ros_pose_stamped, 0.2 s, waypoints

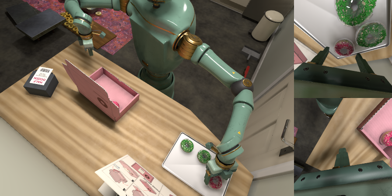R 440 -172 109, -1 0 -100, 46 89 0, 0. L 423 738 54, 21 33 -92, -86 52 -1, 84. Base. Camera 766 557 873, -41 -33 -85, -73 68 8
right_pose: {position: {x: 0.4401, y: -0.1717, z: 0.1093}, orientation: {x: -0.236, y: -0.972, z: 0.000, w: 0.003}}
right_gripper: {position: 0.0000}
left_pose: {position: {x: 0.4226, y: 0.7381, z: 0.0545}, orientation: {x: -0.482, y: 0.853, z: 0.095, w: 0.175}}
left_gripper: {position: 0.0841}
base: {forward: 0.0000, left: 0.0000, turn_left: 0.000}

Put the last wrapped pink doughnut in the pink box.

right_pose: {position: {x: 0.4401, y: -0.1720, z: 0.1092}, orientation: {x: -0.236, y: -0.972, z: 0.000, w: 0.003}}
left_pose: {position: {x: 0.4230, y: 0.7383, z: 0.0278}, orientation: {x: -0.482, y: 0.853, z: 0.094, w: 0.176}}
base: {forward: 0.0000, left: 0.0002, turn_left: 0.000}
